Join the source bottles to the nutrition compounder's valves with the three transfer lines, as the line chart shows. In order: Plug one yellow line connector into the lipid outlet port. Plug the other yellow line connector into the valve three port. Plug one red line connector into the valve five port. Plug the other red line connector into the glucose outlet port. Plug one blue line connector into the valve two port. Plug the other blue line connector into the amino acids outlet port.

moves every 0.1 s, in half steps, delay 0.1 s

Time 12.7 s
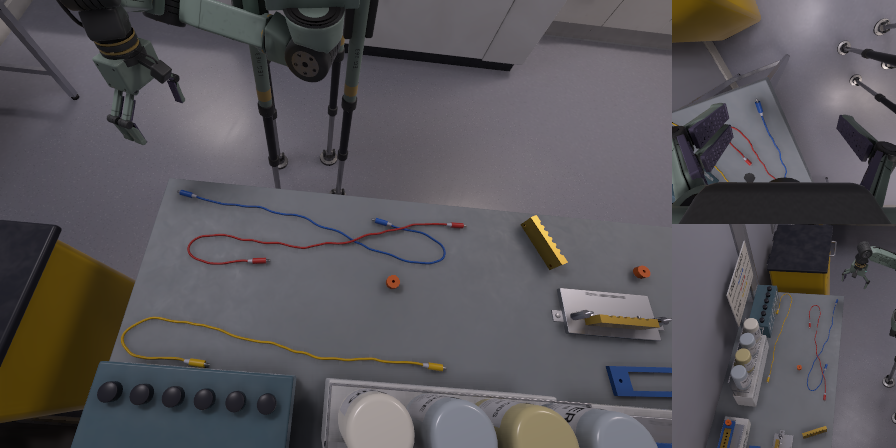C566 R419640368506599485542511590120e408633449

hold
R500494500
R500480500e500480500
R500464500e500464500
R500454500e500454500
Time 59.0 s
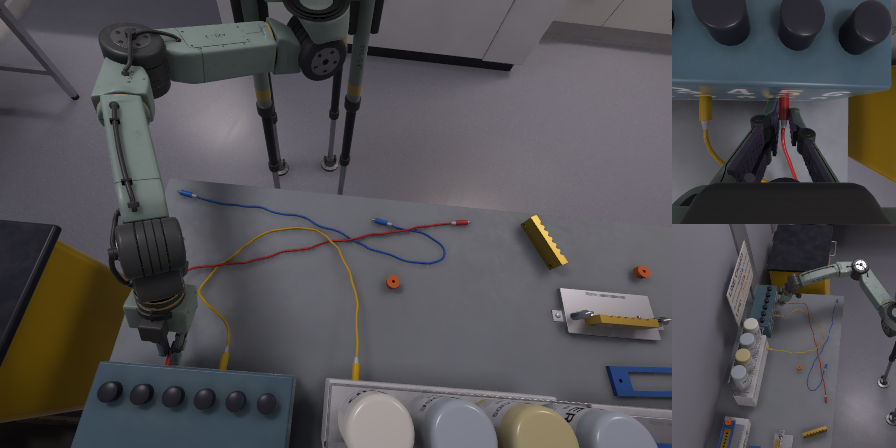C566 R439657260485589458401486507013e421609372

hold
hold
hold
hold
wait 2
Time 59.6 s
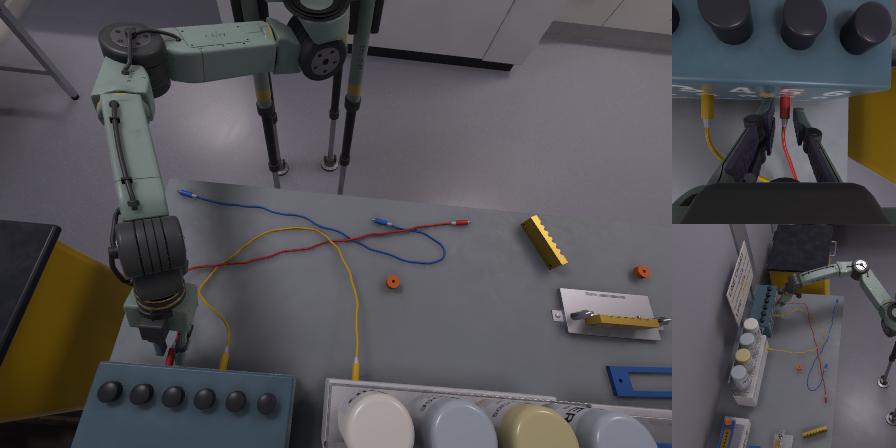C566 R440657260485589458401486507023e421609372

R497502499
hold
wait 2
R506486508
R515472517499498498500
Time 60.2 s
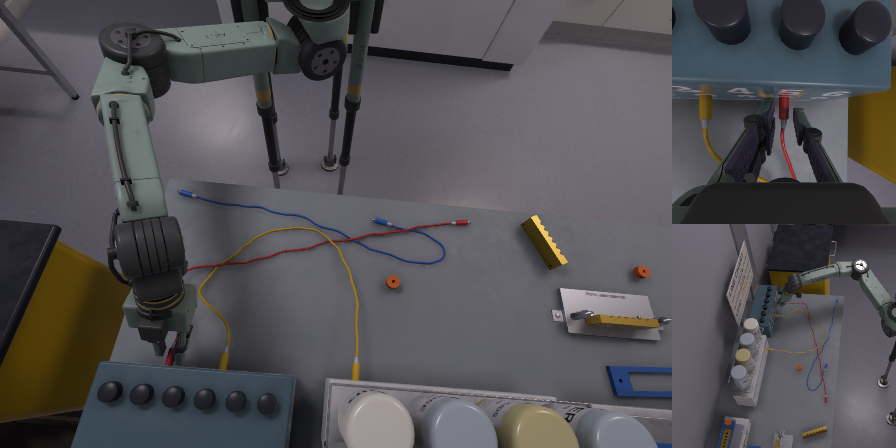C566 R439657260485589458401486507023e421609372

R530460526496492497500
R547460533495484498500e488480532
R568464541494478496500e487482537
R588468547491472495500e486492535
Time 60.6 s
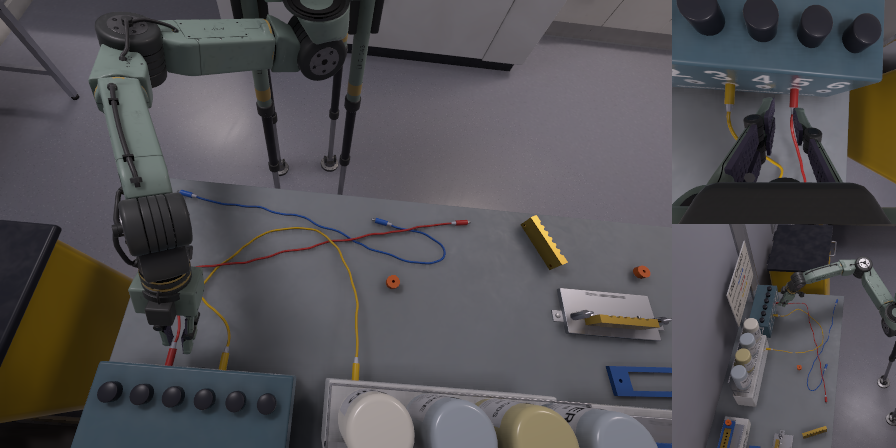C566 R445650265488588455401488501023e419606377

R606474552489464496500e484504532
R613480553489460496500e487506524
R622486553490460498500e491508513
R622492553493460499500e498506501
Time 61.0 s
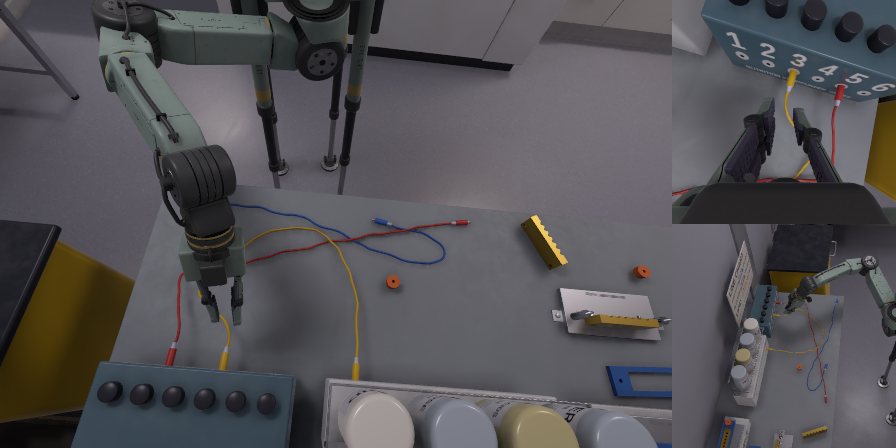C566 R466644276502585447403489478023e416605383

R626496551494458501500e502508490
R623498551494460501500e508508479
R626500551496460502500e512502470
R624504552500458504500e523494459
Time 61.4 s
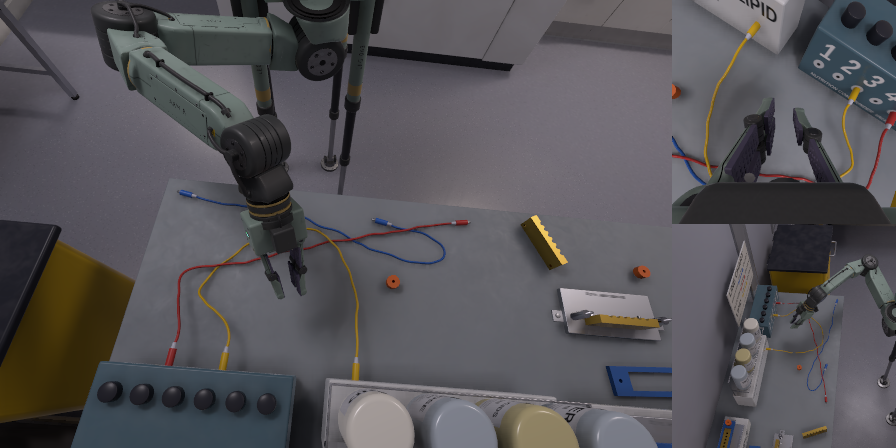C566 R492643286517582445413486453023e417606382

R623504551503458505500e530496446
R626506551506458504500e539494437
R624508552509458505500e547492431
R621508551511458506500e558490426
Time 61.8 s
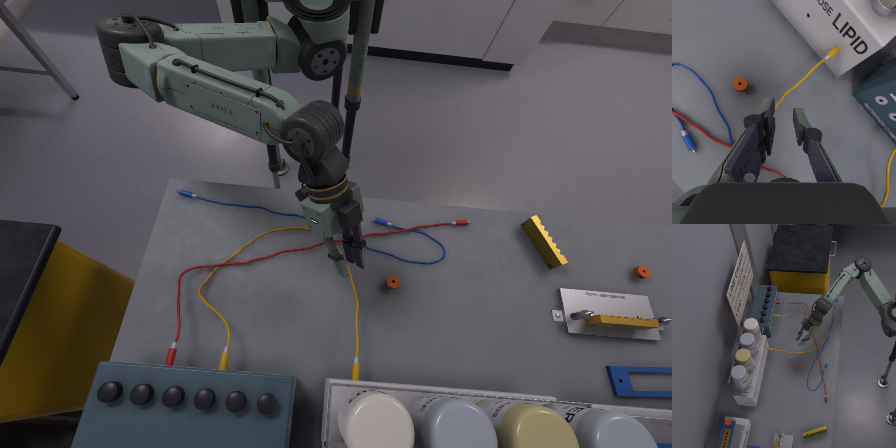C566 R518644297529583453431484429023e423605371

R622510553516456506500e568496419
R622512553520456504500e576504418
R621512551521456503500e583512417
R619514552522456501500e589520421
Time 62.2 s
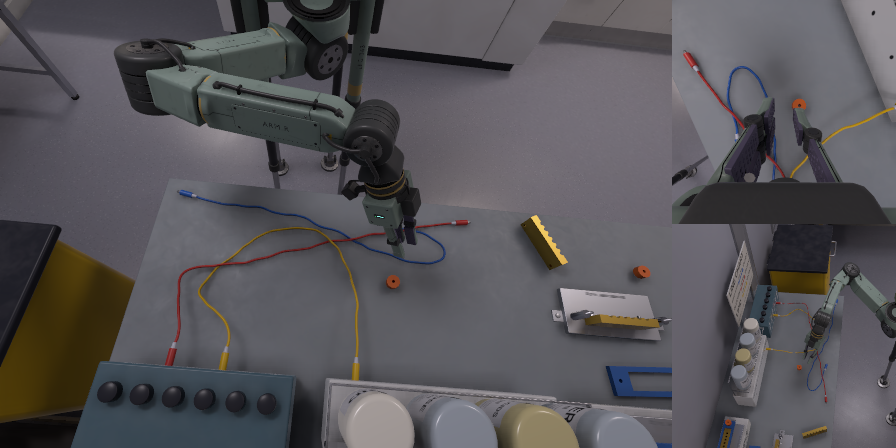C566 R540645307536588470453489412023e436603355

R612516551523458498500e590526429
R605518550523458498500e591534435
R596518544522462496500e586538444
R577518537520470495500
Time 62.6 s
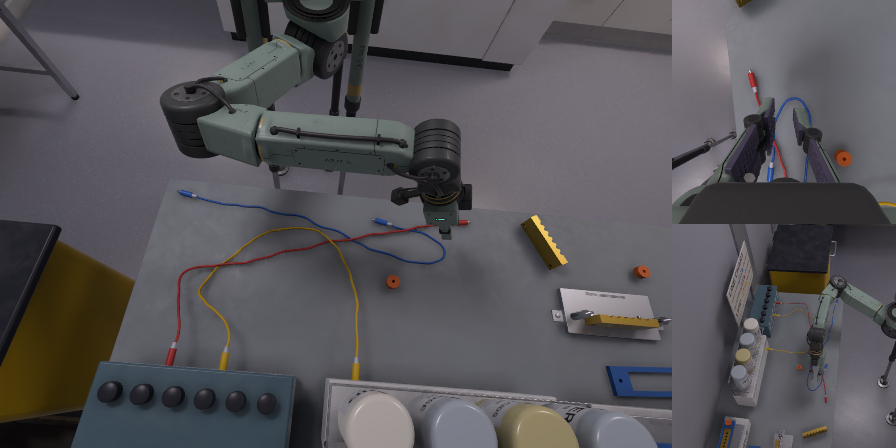C566 R565649317541591497483504401023e456608339

R557518528516478497500
R541516521512484497500
R525516515507490497500
R513514509504494498500
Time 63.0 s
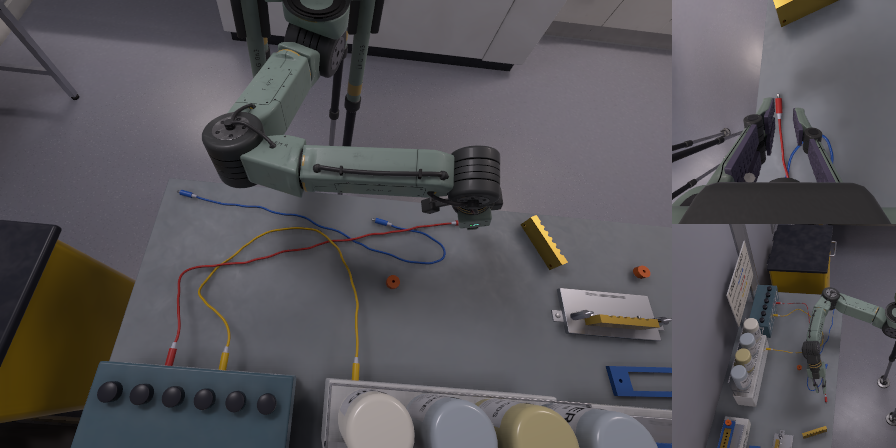C566 R580652324541589518504518402023e469615332

R504508503502498499500
R501504502
hold
R500500500
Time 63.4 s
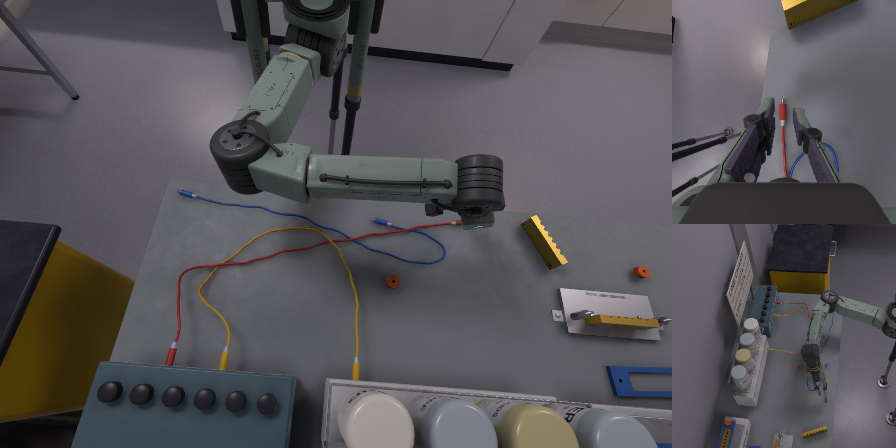C566 R583655326542588522508521403023e470618331

R500502500
R495518504e490504502
R493536510e484512503
R493548512e486518502
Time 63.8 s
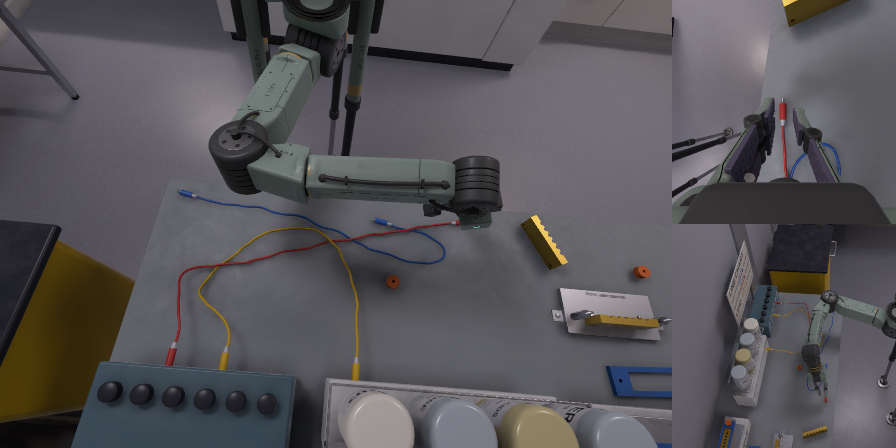C566 R582657327542588522508521403023e470618332

R494550511
R498544510
R499534507500498500500
R500522504
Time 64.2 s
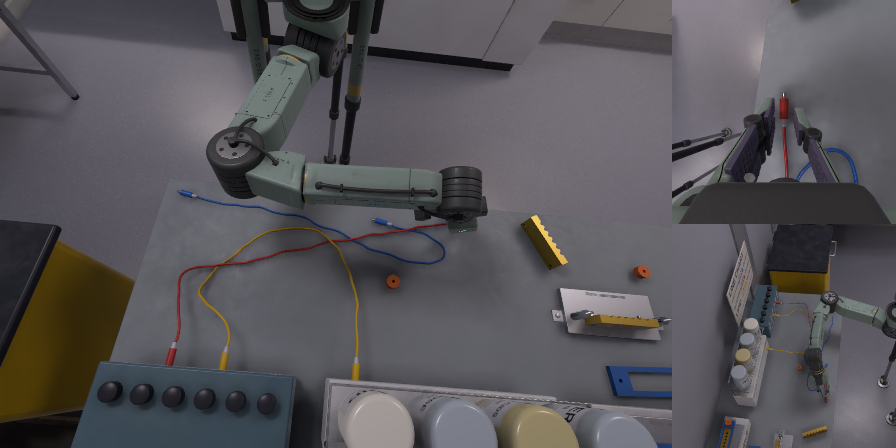C566 R581667329542588522508521403023e467623332

R499514503
R499508503
hold
hold
